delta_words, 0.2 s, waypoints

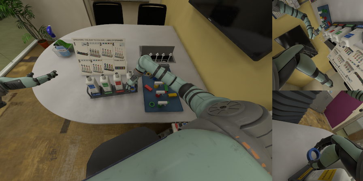R -8 531 360, 1 100 0, -80 1 -60, 35, tips 12 14 104, 20 61 105, 6 62 105. L -398 309 277, -3 34 94, -100 0 -3, 81, tips 13 10 103, 18 -89 104, 3 -90 105. Base. Head -24 53. Camera 650, 3 84 54, 100 -3 0

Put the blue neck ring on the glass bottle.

R left 53 up 32 near 4 cw 6 close 15t501511499i500494499m500495498 L right 0 tipnear 1t500500500 B500500500
